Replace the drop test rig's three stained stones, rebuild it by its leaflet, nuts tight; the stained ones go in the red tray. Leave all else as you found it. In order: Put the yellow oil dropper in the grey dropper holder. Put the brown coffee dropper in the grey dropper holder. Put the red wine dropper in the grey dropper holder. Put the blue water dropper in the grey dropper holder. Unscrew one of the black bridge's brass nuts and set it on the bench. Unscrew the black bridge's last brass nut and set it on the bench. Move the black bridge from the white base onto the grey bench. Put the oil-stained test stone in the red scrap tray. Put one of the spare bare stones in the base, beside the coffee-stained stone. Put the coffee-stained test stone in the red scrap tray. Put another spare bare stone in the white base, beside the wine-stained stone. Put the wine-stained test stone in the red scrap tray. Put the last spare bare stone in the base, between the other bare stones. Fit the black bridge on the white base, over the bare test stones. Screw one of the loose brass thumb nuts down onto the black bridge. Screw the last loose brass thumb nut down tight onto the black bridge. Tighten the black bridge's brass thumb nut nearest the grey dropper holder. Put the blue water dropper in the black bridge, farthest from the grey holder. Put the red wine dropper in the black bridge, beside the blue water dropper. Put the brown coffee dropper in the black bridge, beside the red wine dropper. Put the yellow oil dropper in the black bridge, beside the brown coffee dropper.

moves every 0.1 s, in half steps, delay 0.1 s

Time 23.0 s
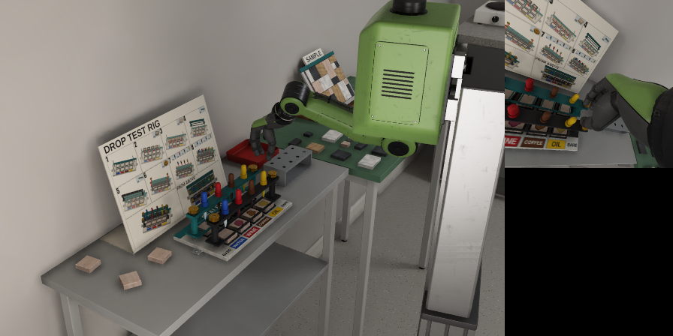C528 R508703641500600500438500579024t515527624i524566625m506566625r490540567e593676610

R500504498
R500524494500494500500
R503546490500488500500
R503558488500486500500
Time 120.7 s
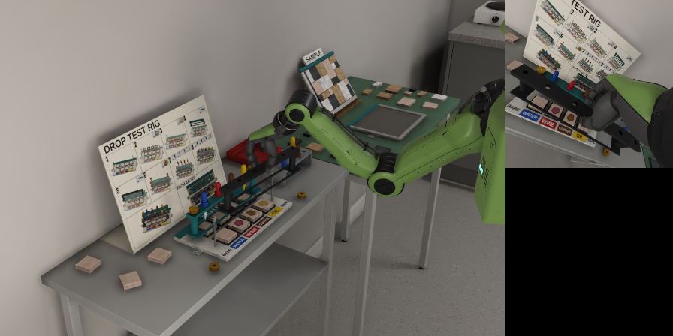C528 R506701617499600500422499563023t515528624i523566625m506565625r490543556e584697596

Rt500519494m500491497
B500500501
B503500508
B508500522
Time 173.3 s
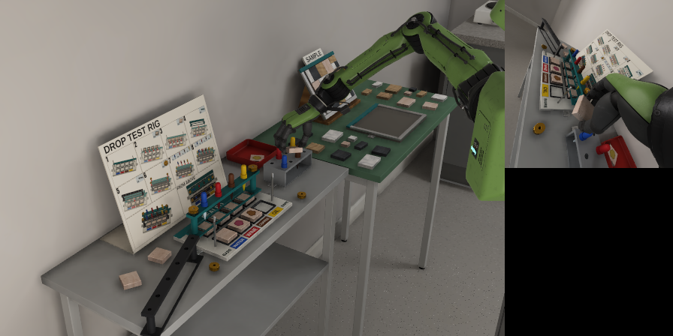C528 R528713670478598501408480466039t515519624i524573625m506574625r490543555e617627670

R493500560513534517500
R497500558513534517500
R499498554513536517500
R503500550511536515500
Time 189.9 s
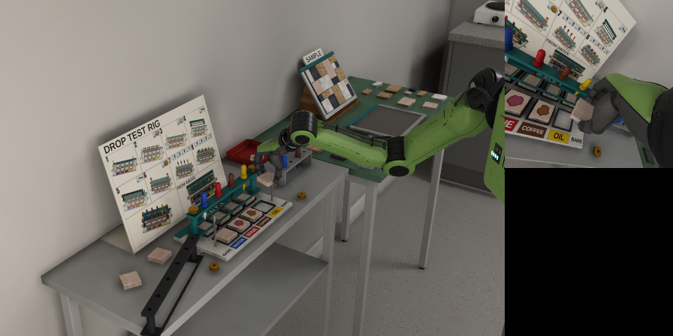C528 R511721639500599511429492570039t516519624i523573625m506573625r490543556e598699625

R494574496502482498500
R492570504500488498500
R490554505500492500500
R494532504
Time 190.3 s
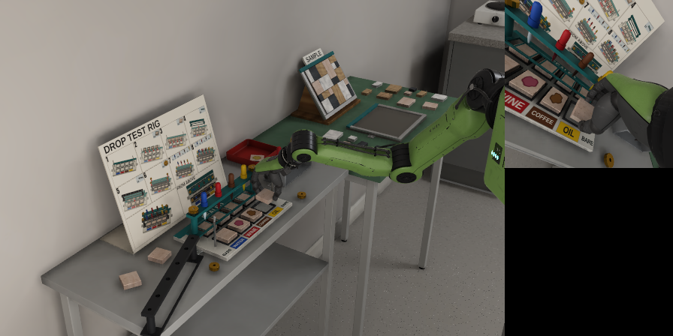C528 R509735638500599514420492559039t516519624i523573625m506573625r490543556e602703623

Rt500518496
R500500498500500500500
hold
hold
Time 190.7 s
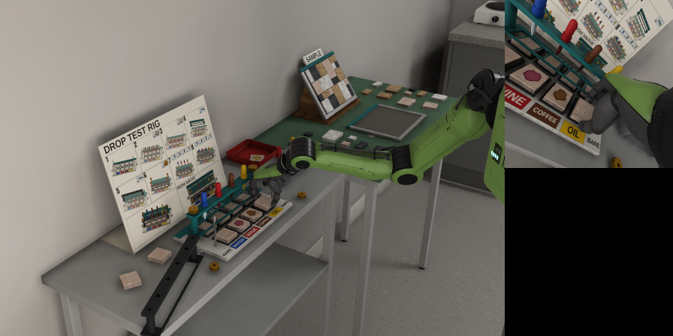C528 R509739639500599513418492557039t515519624i523573625m506573626r490543556e603704622

hold
R496508504
R492514506500498502500
R492512502
R496504498500498500500
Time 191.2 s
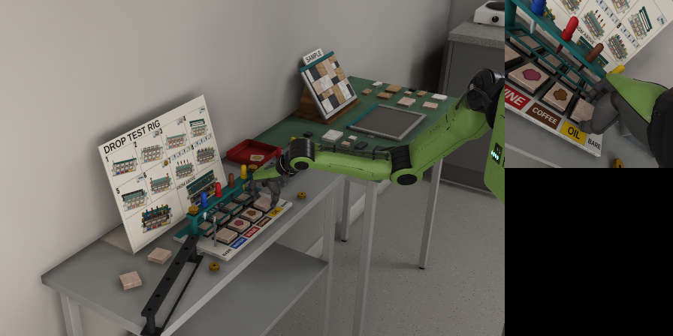C528 R508740639499599513418492557039t515519624i523573625m506573626r490543556e602704622

R500500494
R502500492500498500500
hold
hold
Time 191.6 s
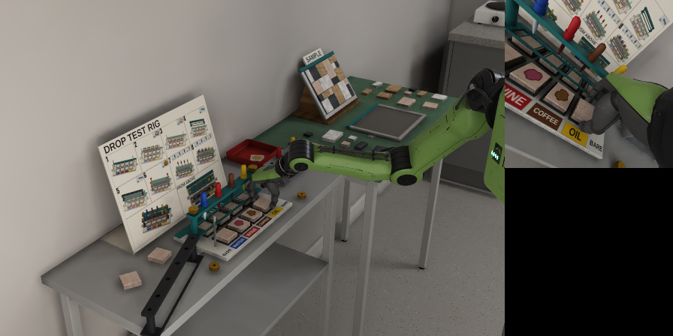C528 R507741639499599513418492556039t514520624i523573626m506574626r490543556e602704622

R500498498500500500500t503516497i500490498m500490497
hold
hold
hold
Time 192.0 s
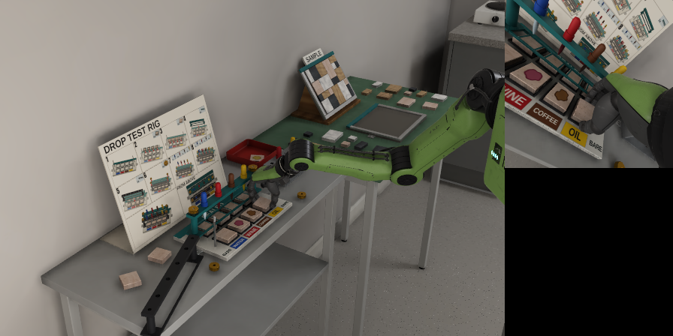C528 R507741639499599514417491556039t514520624i524573626m506574626r490543556e602704622

R500500498
hold
hold
hold
Rt504516497i499491498
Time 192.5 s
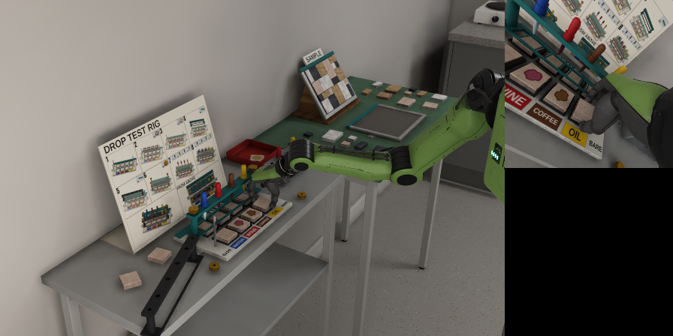C528 R507741639499599514417491556039t514519624i524573626m506574626r490543556e602704622

Rt502508499i499496499m500495499
R500500498t500499500i500501500m500501500
Rt500499500i500502500m500502500
Rt500497500i500503500m500503500
Rt500498500
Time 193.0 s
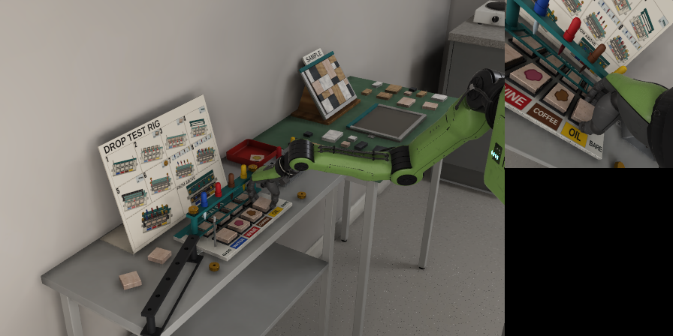C528 R507741639499599514417491556043t514518624i524575626m506576626r490543556e602704622

hold
Rt501500500i500501500r500498504
Rr500497506
Rr500498507
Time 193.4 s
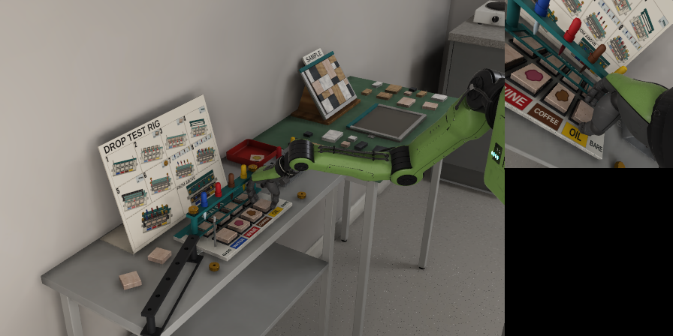C528 R507741639499599514417491556046t514516624i524577626m506577626r490543557e602704622

Rr500499505
Rt500499500r500500503
R504484498500502500500t500498500i500502500m500502499r500500502
R508462492500508500500
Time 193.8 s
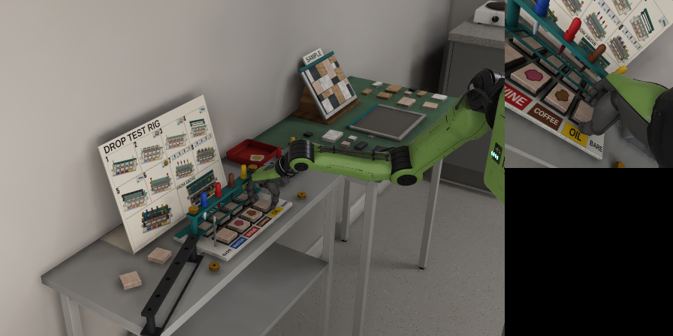C528 R507741639499599514417492556046t515516624i524577625m506577626r490540565e602704622

R511432491500512500500
R509408490500514502500
R492420473494510504500
R467454444486504503500
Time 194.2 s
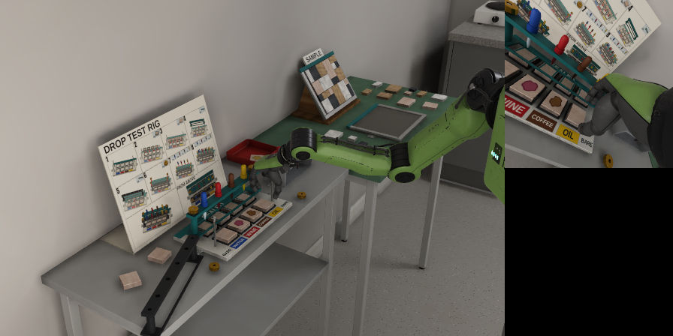C528 R509728637499599513422491561050t515515624i524579625m506579625r490540566e601702624

R456504435482498501500
R461546448486492501500
R474572472492490502500
R484576493496492502500
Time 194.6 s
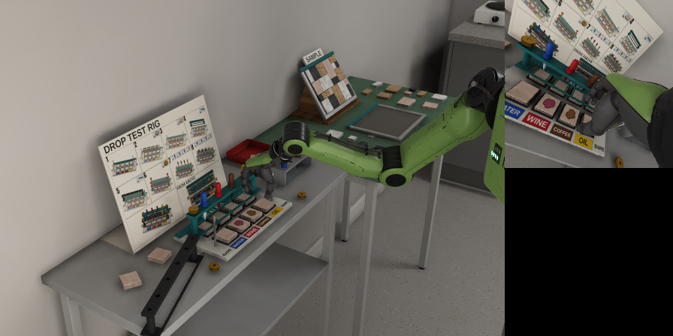C528 R502727626498600503421496562050t515515624i524579625m506579625r490540566e593702616

R490566505500494502500
R492552506500494500500
R494532504
R496514500500498500500
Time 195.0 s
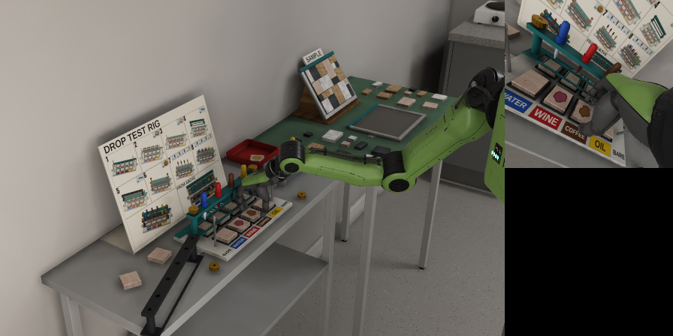C528 R499740626497600502418497558050t515515624i524579625m506579625r490540566e595704613

R500504500
hold
Rt500501500i500499500m500501501
Rt500506500i500495500m500496501
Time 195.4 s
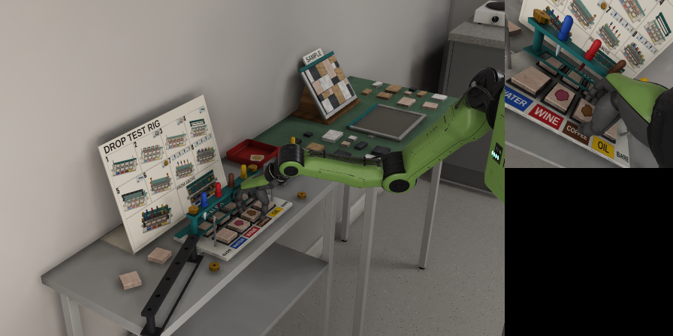C528 R499742626497600502418496557049t515515624i524579625m506578625r490540566e595704613

hold
Ri500495500m500495500
Rt501500500i500500499m500500499
Rt501505499i500497499m500496499
Rt501512498i499493499m500493498r500500497
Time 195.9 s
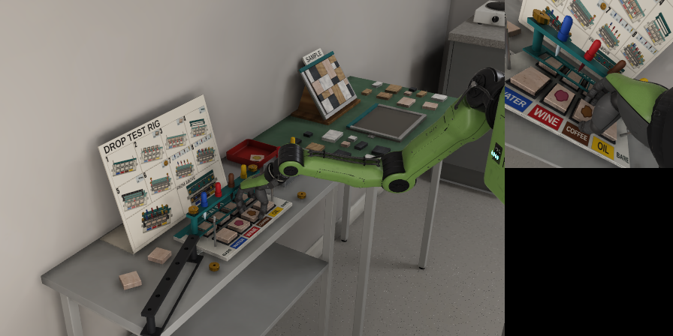C528 R499742626496600502418496557043t515519624i524576625m506576626r490540566e595704613

Rt501517497i499490499m500491498
Ri499491499r500500497
Rt501516497i499491499m499491498r500500497
hold
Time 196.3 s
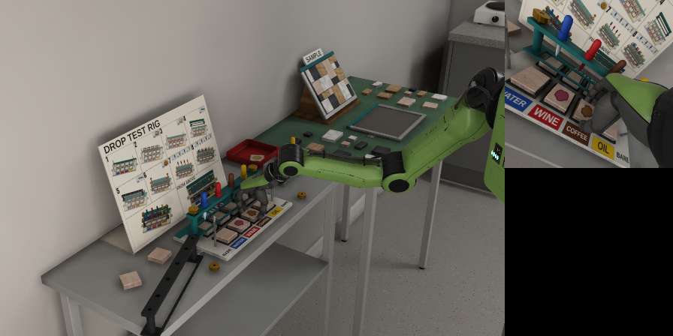C528 R499742626497600502418496557039t515521624i524575625m507575625r490540563e595704613

Rr500501497
Rr500501497
hold
R502492498500502500500r500501498
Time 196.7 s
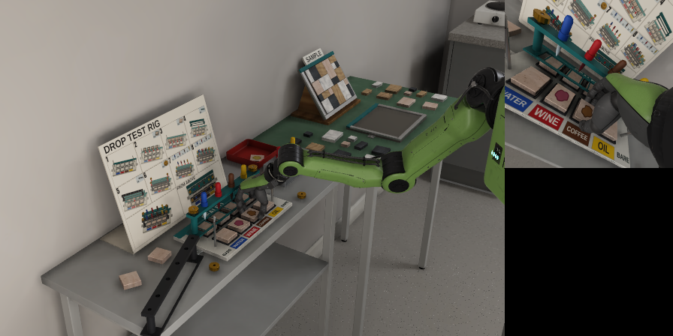C528 R499742626497600502418496557039t515521624i523575626m506575625r490541559e594704613

R504474498500504500500
R506446494500506500500
R511420491500508500500i499490498r500501499
R518414501500514500500
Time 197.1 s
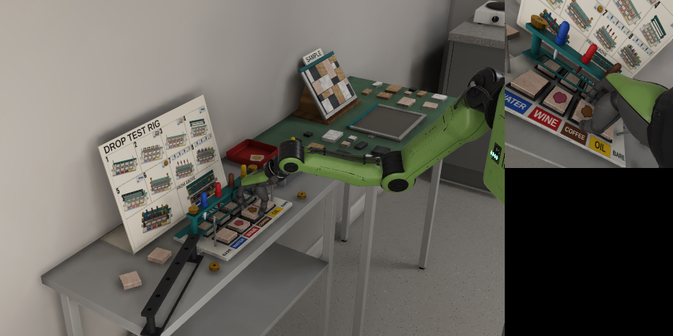C528 R500737626497600502419497559039t515521624i523575626m506575625r490542557e594703614

R527420522498522500500
R536436538498530498500
R540448544498534498500
R539458548498536498500
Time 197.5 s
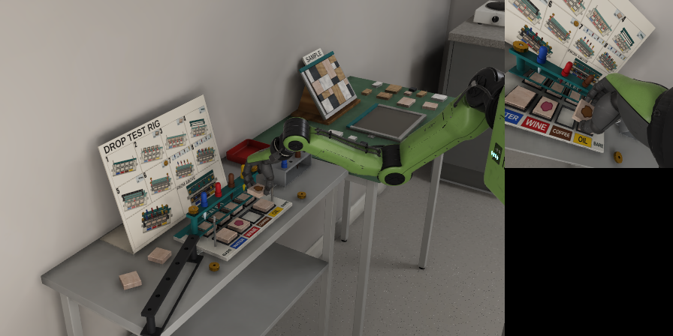C528 R505721629497600502429497570039t515520624i523574625m506574625r490543556e593700618

R535462550498538500500
R527462556498538498500
R521462561498536498500
R508460573500534498500
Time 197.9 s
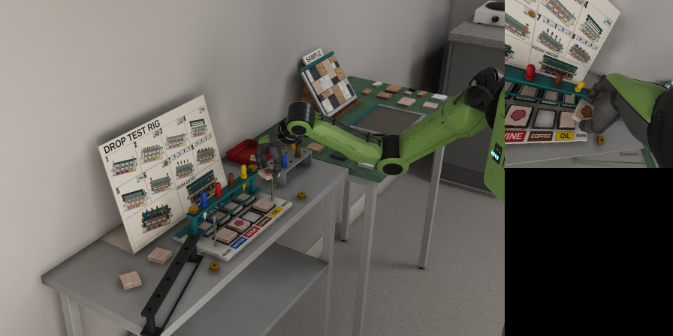C528 R512713639498600501449498586039t515520624i523574625m506574625r490543556e593696625

R499458584500532498500
R491464594500528498500
R486478597500524498500
R490506578500514500500
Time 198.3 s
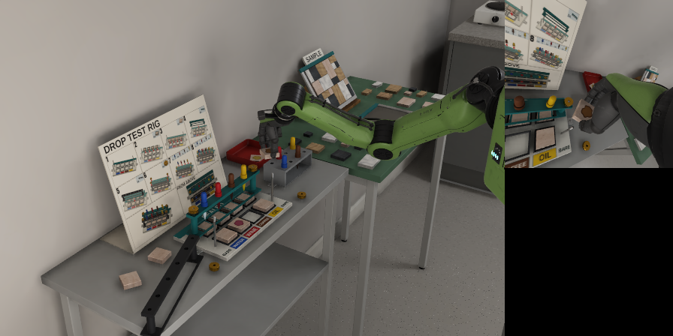C528 R512705655499600500470500595039t515520624i523574625m506574625r490543556e588687630

R493538546500506500500
R499546518
R502526504
hold
